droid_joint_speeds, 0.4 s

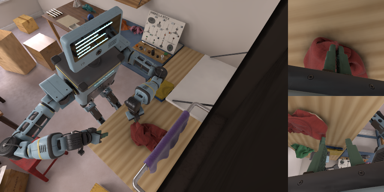R joints 93 81 -60 130 -62 69 -67, 368 -237 975, -2 63 -77, -93 -29 -22, 40. L joints 102 12 -82 104 -105 98 65, 419 -10 856, 0 0 -100, 41 91 0, 4. Torso joints 389. Base. Camera 813 -345 1854, -39 43 -81, 77 63 -4

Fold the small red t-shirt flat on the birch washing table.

[0.00, 0.00, 0.00, 0.00, 0.00, 0.00, 0.00, 0.64, 0.13, 0.06, 0.06, 0.15, 0.17, 0.06, -0.23, 0.98, 0.001, 0.000, 0.000, 0.000]
